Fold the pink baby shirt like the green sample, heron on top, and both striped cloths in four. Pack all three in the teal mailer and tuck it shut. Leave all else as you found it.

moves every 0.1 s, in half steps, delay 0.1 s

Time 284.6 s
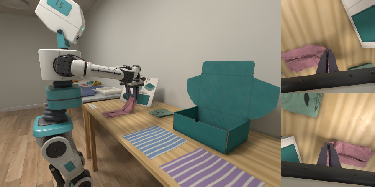C511 R492575544498599511422505438007e480514462 L477575568509599494589494546004e397513590

R519542510498502501500 L517542512
R517542512 L517542512500498500500
R516538513500502503500 L516538510498498501500
R516538510500502503500 L516538510498496504500
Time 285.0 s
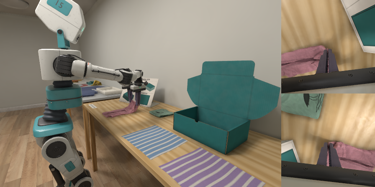C511 R497585546496599510421503439007e476517468 L480585571508599492588496547004e401517586

R515538509498502504500 L515538509498498504500
R515540509495502504500 L514540507498500504500
R512538508495500504500 L512538508498500504500
R508528506497500503500 L508528506498498504500
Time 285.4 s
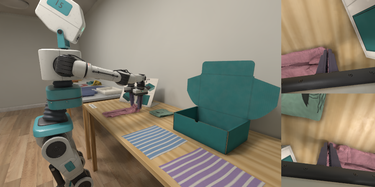C511 R499593548493599507420499440007e470518476 L483593573504599490588501548004e406519579

R504518502498500501500 L504516502497500503500
R503508500 L502508499498500501500
hold
hold
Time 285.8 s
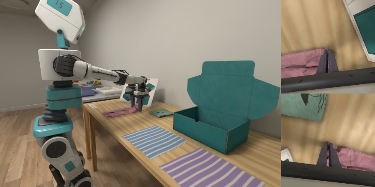C511 R500596548492599507420497439007e468518479 L484596573503599489587503548004e408519577

hold
R503500500500500500505 L501500504502500499510
R505500503502502499513 L505500506502500499515
R507498505 L508500506502500499500
R508498504503500497521 L509500505503500497522
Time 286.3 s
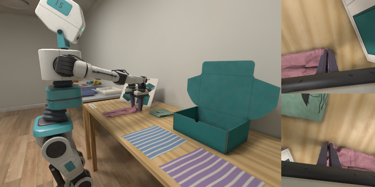C511 R501596549492599507420498440007e468518480 L485596573503599490587502549005e408519576

R507498505 L507500505502500496500
R507500502 L505498503
R503500503502500499500 L503500503502500499500
R501500502
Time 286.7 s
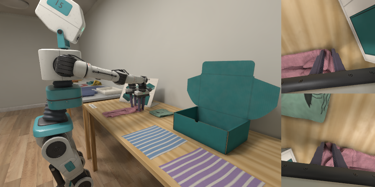C511 R502595549493599509420500440028e468518480 L486595574505599491587500548026e408519577

hold
hold
hold
hold
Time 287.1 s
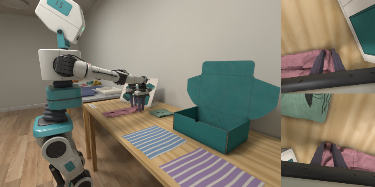C511 R502595549494599509420501440028e468518479 L486596575506599492587499548026e408519577

R500492500 L500490500
R500480500500500497506 L500480500500500497508
R500466500502500496500 L499464498502500496500
R497456497502500496500 L496454498502500496500
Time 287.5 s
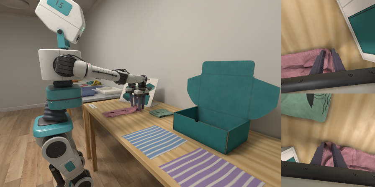C511 R502591550496599510420503440028e471517477 L486591574507599492587497548026e406518580

R492454491502500496500 L489452496502500496500
R486456483500498497500 L479456494500502497500
R478460474502494499500 L468460490502506499500
R469464466502492499504 L457464486502506499504
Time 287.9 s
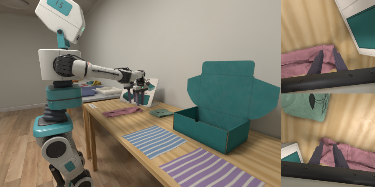C511 R499581546499599511421506438034e477514467 L482581573510599494588494547034e400515587

R464470462500492500500 L452470485500508500500
R462476464500492500500 L450476484500508500500
R464482465500494500500 L452482482500508500500
R465486464500494500500 L452486480502508499500
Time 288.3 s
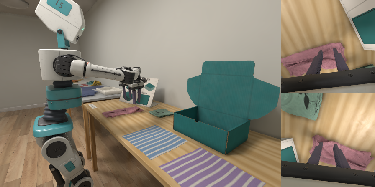C511 R491576538500599512425507434038e482514456 L471575570511599494591493541038e392514595

R462488464502492499500 L452490480502508499500
R461492465502492499500 L452492480500506500500
R471496474500494500500 L463496484500504500500
R483498485 L478498489500504500500
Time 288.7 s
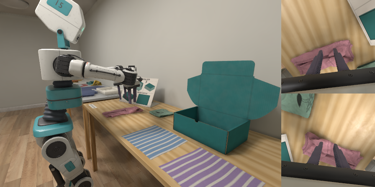C511 R484574531500599513429509431038e484515448 L461573566512599495592491537038e385514600

R492500494498498501500
L499500498
hold
R500500500
L499500498
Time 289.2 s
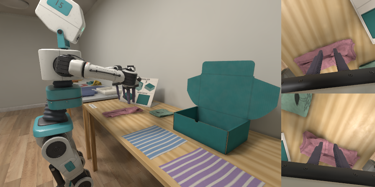C511 R483574530500599512429509430038e484515447 L460573565512599495593491536038e384514600

R504504505 L495502497
R509510511499500498500 L486504493
R515520521497500500500 L472506484
R521526529496500501500 L460508476501502502500
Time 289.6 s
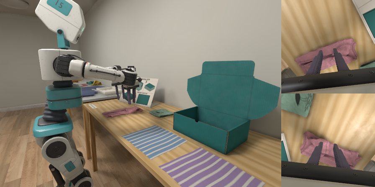C511 R485576532500599511429508430038e483516450 L456574563512599495593491536038e382515601

R520528530496500501500 L456510474
R517528527497500500496 L456508474
R512526524497500500500 L456508471500502500500
R506524521496500501500 L456510469
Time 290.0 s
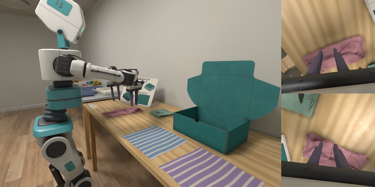C511 R489582538499600508429505430038e480517459 L447576557512599495593491535038e377516603

R505522516496500501500 L455508467500502500500
R504522515497500500500 L453508468500502500500
R501520514496500498500 L456508469502502499500
R499520514496500498500 L460506470
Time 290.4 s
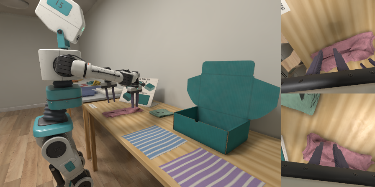C511 R489587542498600504429502429034e477518465 L436578550513599496594489533038e373518604

R495520517497500500500 L464506472
R492522522497500500500 L471508474
R484522531496500498500 L478506479
R478522536496500495500 L483504483
